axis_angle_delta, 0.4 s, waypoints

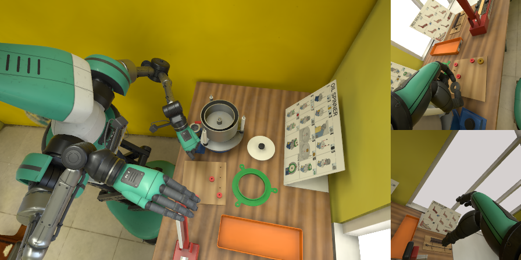R 452 -219 571, 49 -9 -87, 85 -15 50, 96, tips 15 -12 123, 21 106 124, 4 106 125, -13 107 122, -28 104 102. L 371 71 156, 1 0 -100, -69 72 -1, 13, tips 17 -27 107, 17 -65 108, 6 -45 62, -10 -43 56, -22 -42 51. Base. Camera 574 -343 1129, -18 47 -86, 97 22 -8

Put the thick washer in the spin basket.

right position: 0.0 0.0 0.0
left position: 3.7 6.0 9.1; rotation: -0.03 0.11 -0.99 3.4; gripper: 0.0; thumb: 0.0 -0.4 -0.2; index: 0.1 0.6 -0.3; middle: 0.0 0.0 0.0; ring: 0.0 0.0 0.0; little: 0.1 0.1 0.0
base: 0.0 0.0 0.0
